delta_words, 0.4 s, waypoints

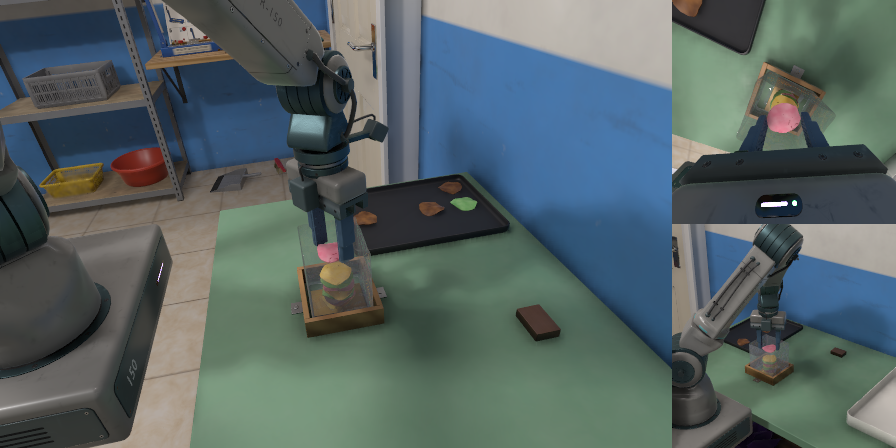R -35 344 492, 0 100 -1, 64 -1 -77, 48. Base. Camera 451, -5 53 85, 100 9 0

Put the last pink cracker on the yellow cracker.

R down 29 tipaway 0 close 1 B500500500
